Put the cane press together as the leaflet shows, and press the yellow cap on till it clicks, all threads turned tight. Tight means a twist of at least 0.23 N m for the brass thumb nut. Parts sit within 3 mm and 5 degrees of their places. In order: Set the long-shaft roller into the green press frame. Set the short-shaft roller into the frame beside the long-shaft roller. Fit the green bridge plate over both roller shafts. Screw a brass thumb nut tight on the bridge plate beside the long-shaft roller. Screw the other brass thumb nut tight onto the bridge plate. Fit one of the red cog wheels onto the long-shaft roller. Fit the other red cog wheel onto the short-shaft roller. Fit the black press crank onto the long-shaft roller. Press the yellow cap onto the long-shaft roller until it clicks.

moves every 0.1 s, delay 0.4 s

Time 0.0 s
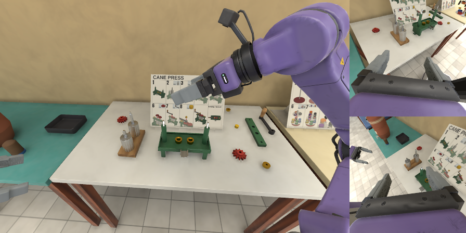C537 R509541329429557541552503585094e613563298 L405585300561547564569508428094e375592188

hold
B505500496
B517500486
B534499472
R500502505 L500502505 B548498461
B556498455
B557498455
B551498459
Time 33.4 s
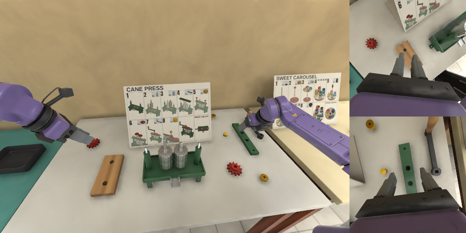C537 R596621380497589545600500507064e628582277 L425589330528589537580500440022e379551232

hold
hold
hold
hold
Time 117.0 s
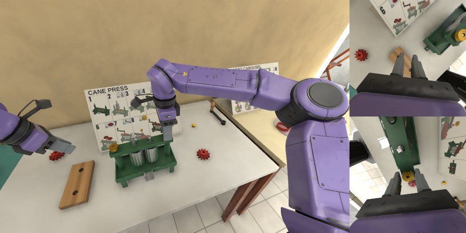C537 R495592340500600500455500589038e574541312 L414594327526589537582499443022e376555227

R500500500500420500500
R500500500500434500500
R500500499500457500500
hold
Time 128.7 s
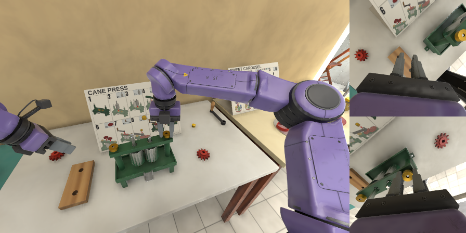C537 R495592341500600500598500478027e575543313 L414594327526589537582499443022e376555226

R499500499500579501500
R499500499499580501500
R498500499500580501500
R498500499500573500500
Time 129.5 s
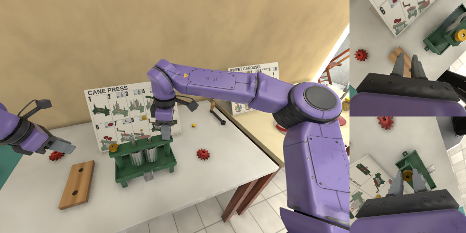C537 R496592340500600500481500402027e575545314 L414594327526589537582499443022e376555227

hold
hold
R499500500500500500500
hold
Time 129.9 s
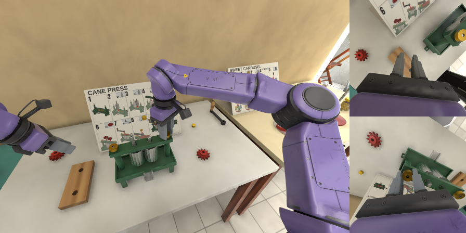C537 R495592340500600500440500420027e575545314 L414594327526589537582499443022e375555227

hold
hold
R499500500500499500511
hold
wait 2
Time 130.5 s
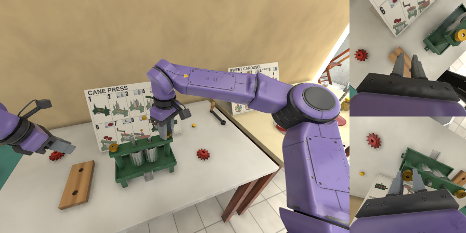C537 R496592340500600500439500421027e575545314 L414594327526589537582499443022e376555227

R501500500500496500500
R500500500500477501500
R499500500500454501500
R499500500500435501500
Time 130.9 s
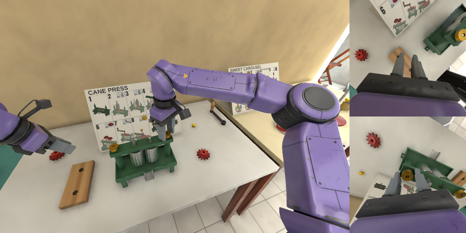C537 R495592340500600500439500421038e575545314 L414594327526589537582499443022e376555227

R500500500500426500500
R500500499500422500500
R500500500500421500500
R500500500501420500500
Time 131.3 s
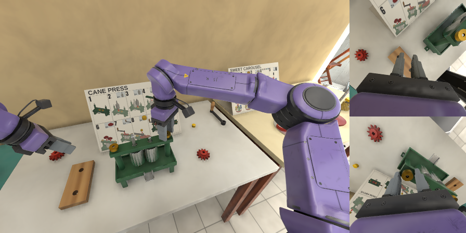C537 R495592340499600500469500405038e575545314 L414594327526589537582499443022e376555227

R500500500501420500500
R500500500501420500500
R500500500500421500500
R500500500500421500500
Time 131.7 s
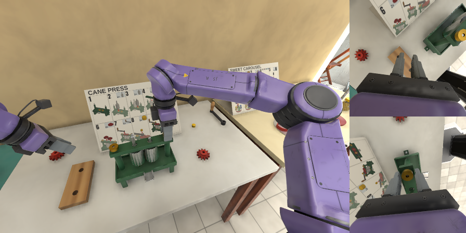C537 R495592340500600499538500408038e575544314 L414594327526589537582499443022e376555227

R500500500500421500500
R500500500500420500500
R501499500500420500500
R500499500500420501500
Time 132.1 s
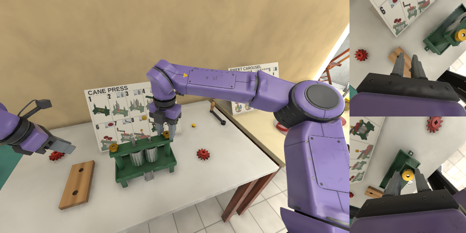C537 R495592340500600500597500475038e574543313 L414594327526589537582499443022e376555227

R500499500500420501500
R500500500500420501500
R500500500501420500500
R500500500501421500500
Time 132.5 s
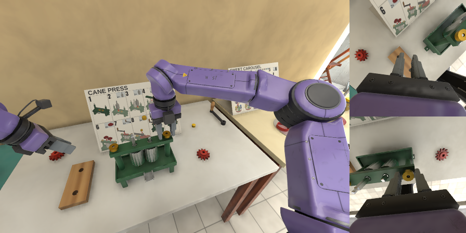C537 R495592340500600500584500554038e574542313 L414594327526589537582499443022e376555227

R500500500501421500500
R500500500500421500500
R500500500500420500500
R500500500500420500500
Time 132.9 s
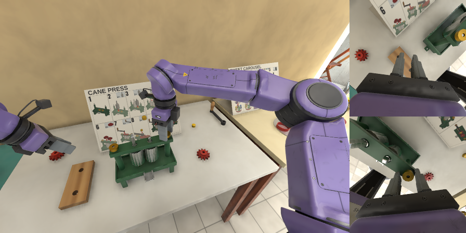C537 R495592340500600500518500598038e574542312 L414594327526589537582499443022e376555227

R500500500500420500500
R500500499500420500500
R500500499500420500500
R500500500500420500500
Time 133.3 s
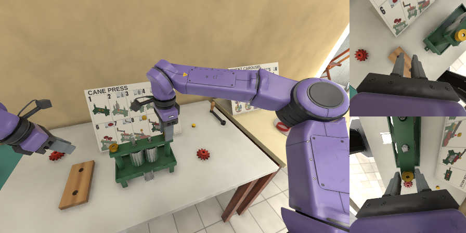C537 R495592340500600500440500580038e574541312 L414594327526589537582499443022e376555227

R501500500500424500500
R501500500500443500500
hold
hold
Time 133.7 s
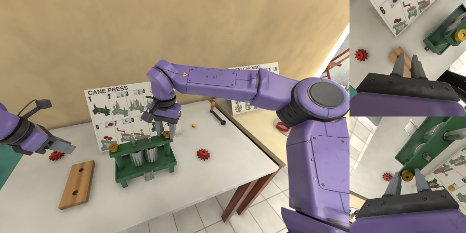C537 R495592340500600500402500520038e574541312 L414594327526589537582499443022e376555227

R500499500500495500462
hold
hold
hold
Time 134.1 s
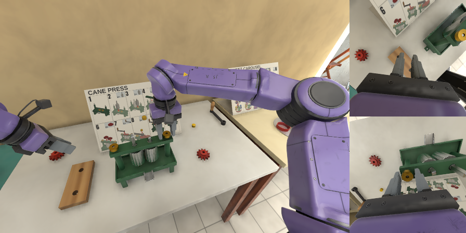C537 R495592340500600500407500462038e574541312 L414594327526589537582499443022e376555227

R499499500500504500500
R499499500500523500500
R499500500500545500500
R499500500500565500500
R499500500500575500500
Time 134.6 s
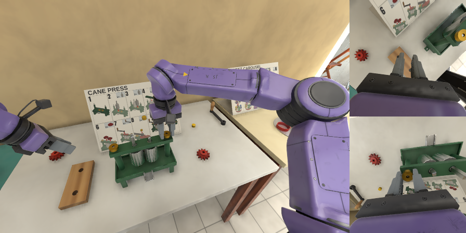C537 R495592340500600500408500461029e574541312 L414594327526589537582499443022e376555227

R499500500500579500500
R499500500500580500500
R499500499500580500500
R499500499500580500500
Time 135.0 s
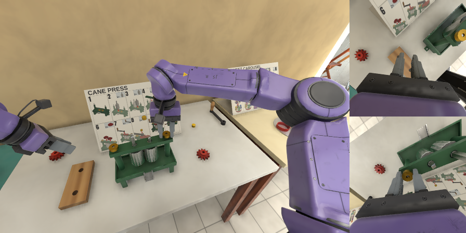C537 R495592340500600500401500513029e574541312 L414594327526589537582499443022e376555227

R499500499500580500500
R499500499499580500500
R499500499499580500500
R499500499499580500500
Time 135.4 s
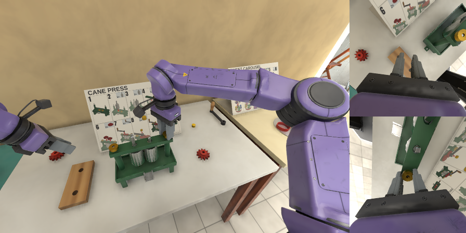C537 R495592340500600500441500581029e574541312 L414594327526589537582499443022e376555227

R500500499500580500500e501505503
R500500499500580500500
R500500499500580500500
R500500499500581500500
